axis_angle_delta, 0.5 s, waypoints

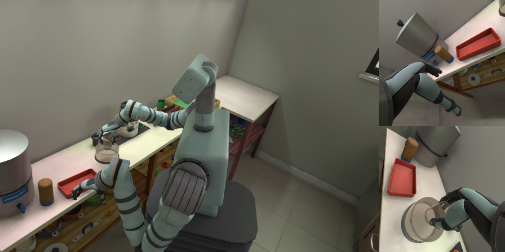R 455 -187 133, 0 0 -100, 96 27 0, 34, tips 14 16 104, 19 62 105, 3 64 105. L 379 141 125, 0 0 -100, -100 0 0, 81, tips 13 10 103, 18 -89 104, 3 -89 105. Base. Camera 75 776 883, 3 -86 -50, -97 -14 19

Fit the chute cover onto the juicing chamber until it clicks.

right position: 0.0 -7.1 8.0; rotation: 0.45 0.90 0.00 0.5; gripper: 2.0; thumb: 0.4 3.6 -1.5; index: -0.2 -2.4 -0.8; middle: 0.1 -1.4 -0.5
left position: 0.0 0.0 0.1; rotation: -1.00 -0.02 0.00 0.2
base: 0.0 0.1 0.0
